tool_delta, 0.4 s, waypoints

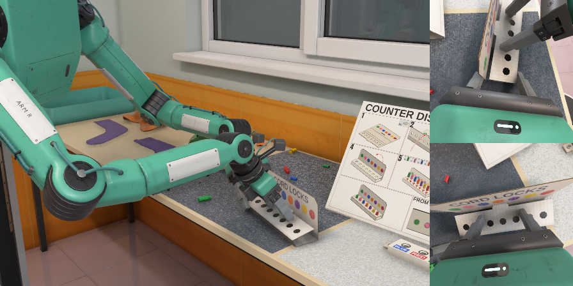R 144 508 1113, 53 82 23, 39 0 -92, 82. L 106 531 1207, 28 76 -58, -92 4 -39, 69. Camera 552, -1 29 96, 100 2 0

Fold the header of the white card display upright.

R503502503501500499500 L500497502499500498496
